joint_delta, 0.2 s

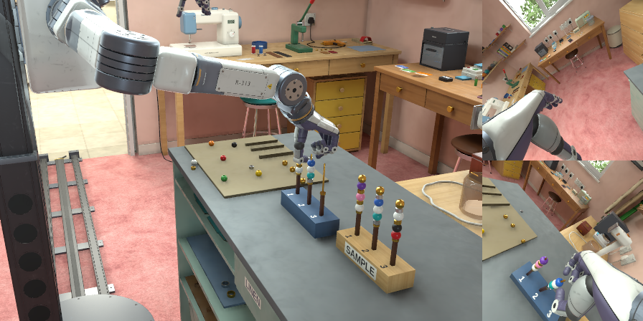R joints 53 84 -67 96 89 -39 -7, 521 -477 146, 1 -1 -100, 96 28 0, 15, tips 17 26 106, 17 68 108, 6 43 74, -10 40 66, -21 39 60. L joints 79 74 -51 117 69 -96 52, 500 375 385, 0 0 -100, -96 -29 0, 96, tips 15 12 123, 21 -106 124, 4 -106 125, -13 -107 122, -28 -104 102. Torso joints 761. Base. Camera -22 -1452 591, 33 87 -37, 93 -36 0

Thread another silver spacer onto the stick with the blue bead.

R526511526535488448535499t500502499i500498499m500500500r500500499l500500500 B500500500
